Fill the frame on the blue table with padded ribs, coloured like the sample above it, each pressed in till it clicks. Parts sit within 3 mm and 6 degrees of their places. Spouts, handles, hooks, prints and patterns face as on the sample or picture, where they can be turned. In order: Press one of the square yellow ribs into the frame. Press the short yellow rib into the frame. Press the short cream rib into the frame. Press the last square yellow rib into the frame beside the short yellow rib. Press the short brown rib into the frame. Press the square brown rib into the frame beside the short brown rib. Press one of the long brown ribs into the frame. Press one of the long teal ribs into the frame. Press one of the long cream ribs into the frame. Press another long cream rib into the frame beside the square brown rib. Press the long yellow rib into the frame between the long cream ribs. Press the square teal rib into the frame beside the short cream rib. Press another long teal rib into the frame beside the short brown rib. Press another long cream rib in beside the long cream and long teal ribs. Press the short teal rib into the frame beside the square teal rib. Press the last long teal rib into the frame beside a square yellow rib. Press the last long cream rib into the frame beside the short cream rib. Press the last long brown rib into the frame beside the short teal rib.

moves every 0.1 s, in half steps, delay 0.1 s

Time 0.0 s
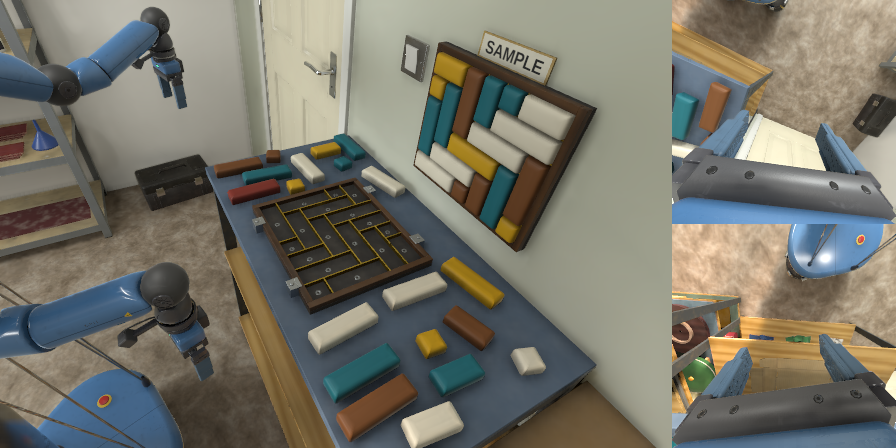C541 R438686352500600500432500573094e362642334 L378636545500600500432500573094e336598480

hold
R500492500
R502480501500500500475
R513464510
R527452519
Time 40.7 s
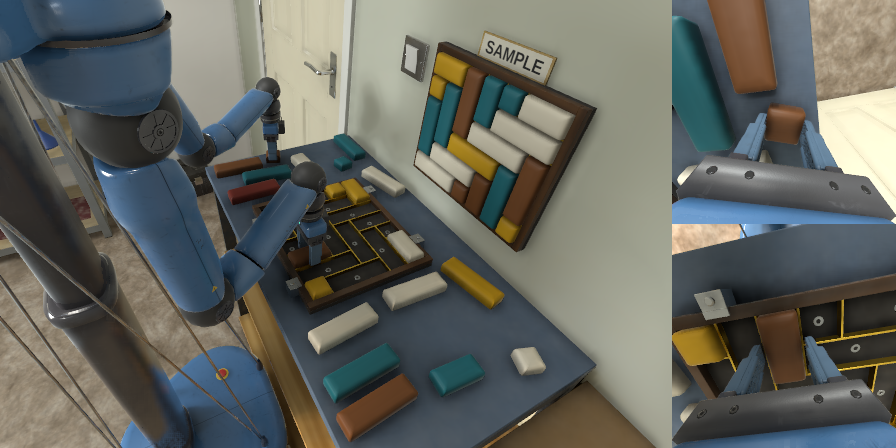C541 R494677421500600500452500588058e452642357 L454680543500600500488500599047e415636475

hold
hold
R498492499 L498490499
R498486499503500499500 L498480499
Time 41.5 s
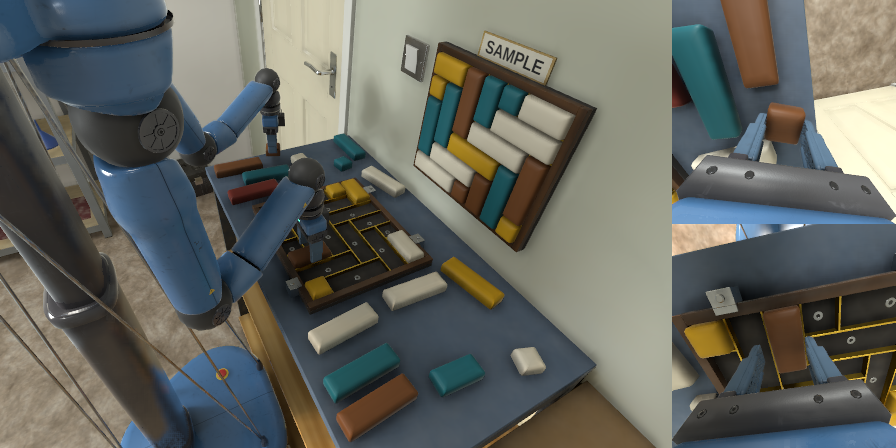C541 R495672418504600505452497588058e450642353 L455670541501600502492498600047e415636474

R525492434500498496500 L514470435509524491500
R530498425 L518488414506526492500
R532500422497500496500 L521498403504528493500
R532500422495500497500 L522500401503528495500
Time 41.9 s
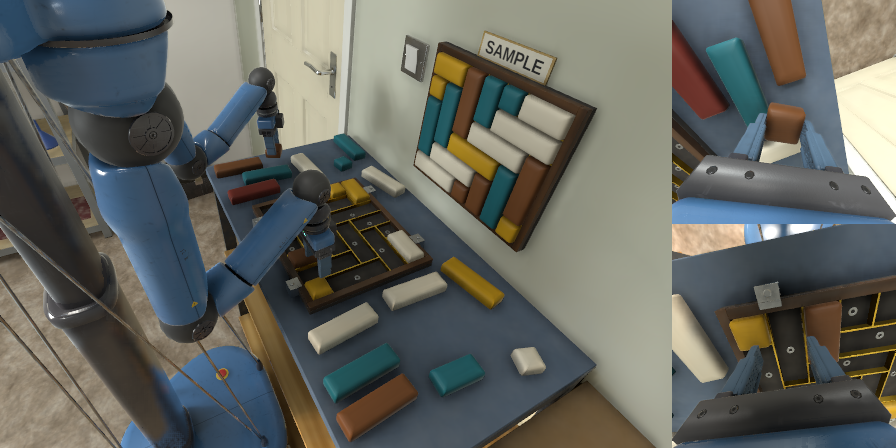C541 R501671404506600506451498587063e446642349 L458666526508599508508492599047e411639465

R532500422495498497500 L524500402502528496500
R534500423 L524500402499528497500
R532500422496500498500 L522502401496528498500
R532498422495500497500 L523502399496528498500
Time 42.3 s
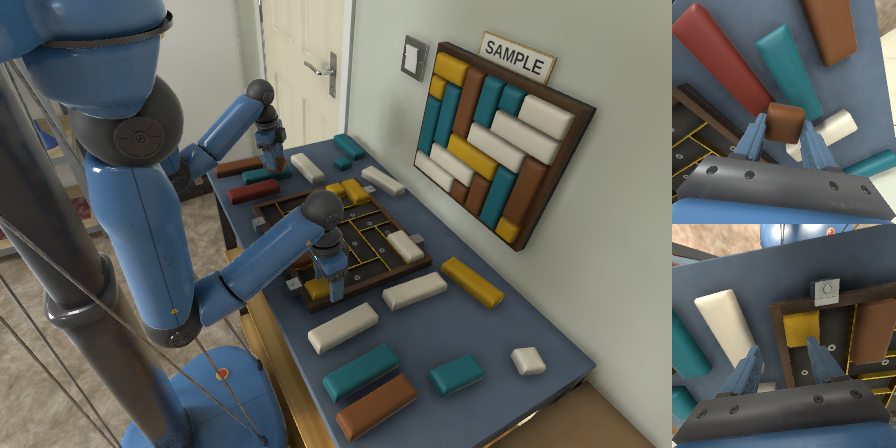C541 R509671385507600503450501587063e440642346 L463666502512599506531490594047e402642450

R534498423494498499500 L523500399498528499500
R534500423 L525500400498528499500
R534500423 L525502400496528498500
R534500423496498498500 L525502400496528498500
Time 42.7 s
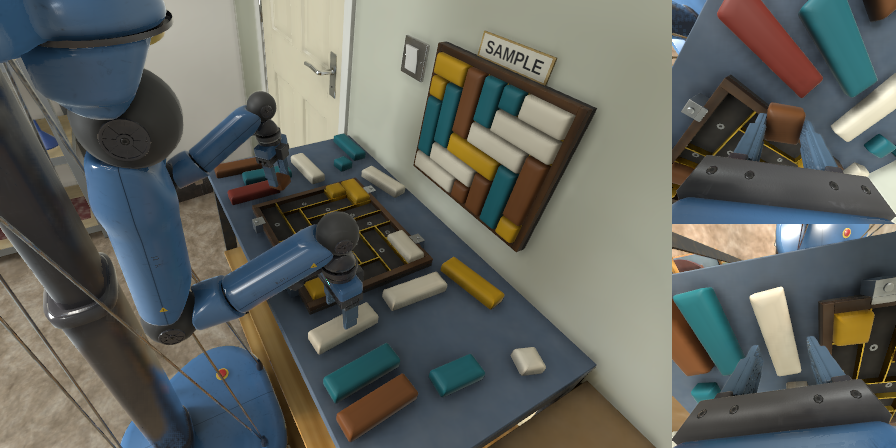C541 R515670370508600501450503586063e439642348 L468666482514599503548490587047e398642446

R534500423 L525500400497528501500
R533500420496498500500 L525500400499528502500
R533498420 L527500401500528500500
R535498421496500498500 L527502401498528499500
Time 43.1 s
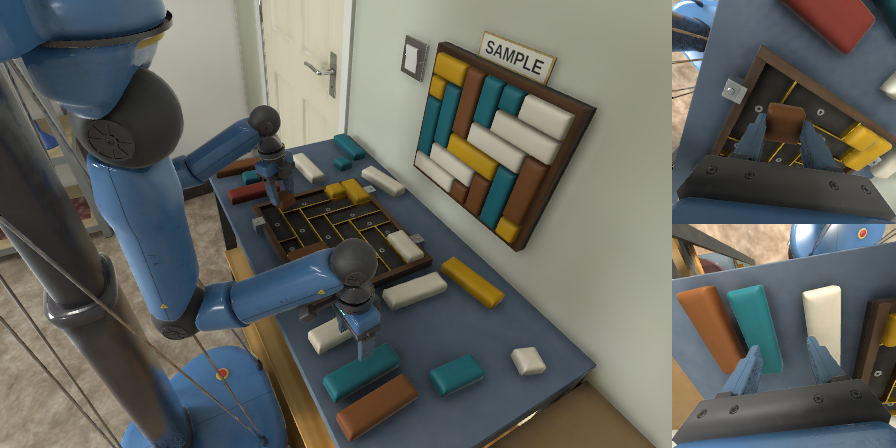C541 R522670352508600500448505585063e442642350 L473666461513599500566491575047e395642446

R534498423 L525502400500528500500
R533500425497498501500 L525500400500528500500
R529502432 L524500411500528500500
R525502443 L521500425502526501500
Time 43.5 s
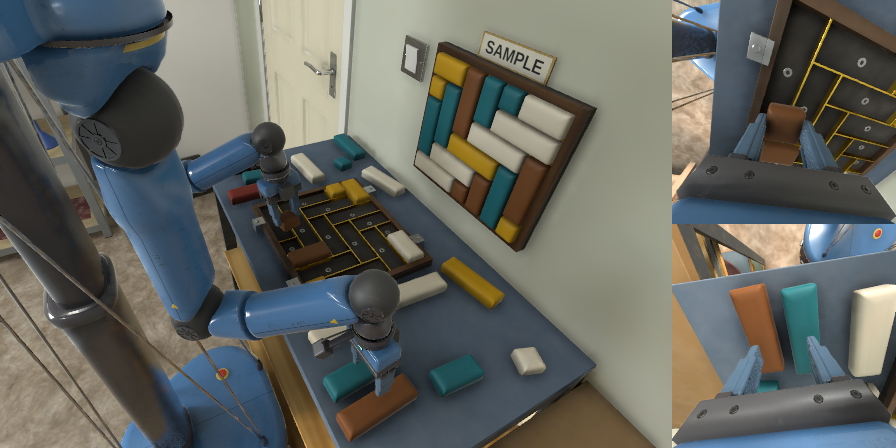C541 R529670336508600499448505585063e450642350 L478666439513599498580490559047e398642446

R518502462499500502500 L513500448502518501500
R509502478 L508500472500512500500
L503502490
L501500498
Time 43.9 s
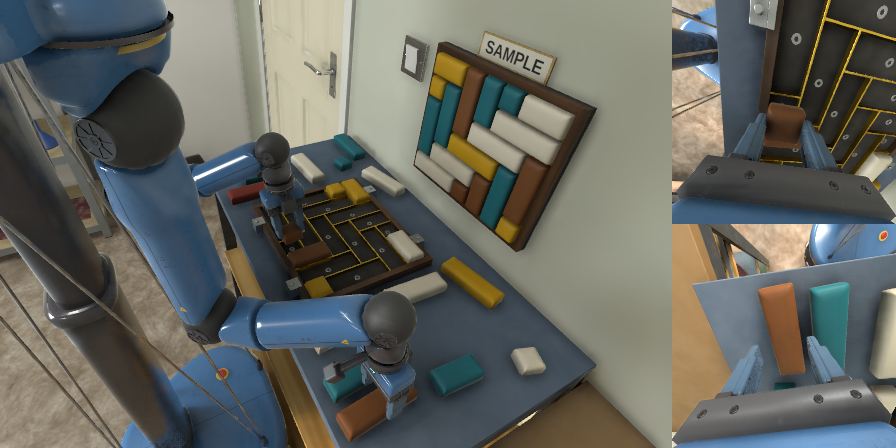C541 R532671328507600498447505585063e456642349 L481666429513599498587490548047e403642446

hold
hold
hold
R501500498
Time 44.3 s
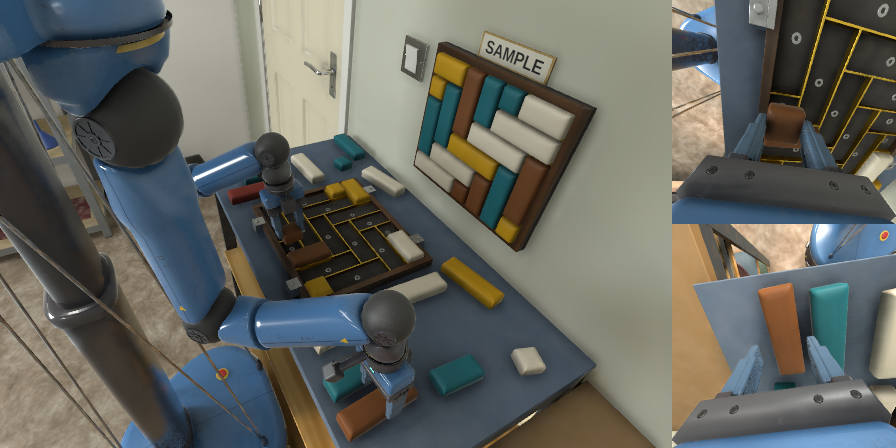C541 R532671328507600498447505585063e456642349 L481666430513599497587490548047e403642446

R501500498
R501500498 L502500501
hold
hold
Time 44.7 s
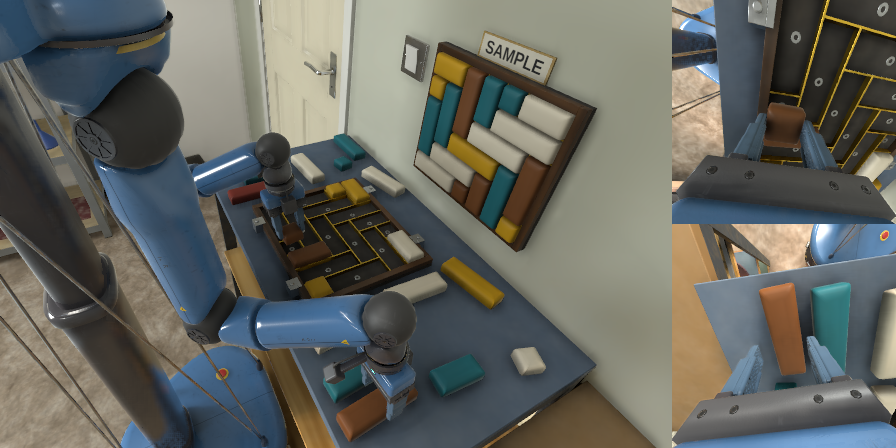C541 R532671328507600498447505585063e456642349 L481666430513599497587490548047e403642445

hold
R500512500502498505500 L498506499
R499526502502498510500 L498512499500502504500
R497536501502500510500 L500524500502502510500
R498538499503500508500 L502534501504500513500
